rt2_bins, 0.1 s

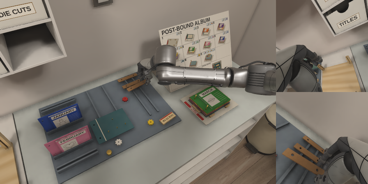R 641 -429 839, 0 0 -100, 93 -36 0, 16, tips 16 33 134, 25 65 136, 6 66 135, -12 59 131. L 673 250 1166, 0 0 -100, -100 0 0, 104, tips 9 10 133, 25 -112 135, 7 -113 135, -11 -113 131. Base. Camera 280 118 1473, 40 -54 -74, -81 -59 0

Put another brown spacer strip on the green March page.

0 124 129 132 132 132 132 252 128 128 128 128 128 128 128 128 128 128 128 128 128 128 128 128 128 128 0 128 128 128 128 128 128 128 128 128 128 128 128 128 128 128
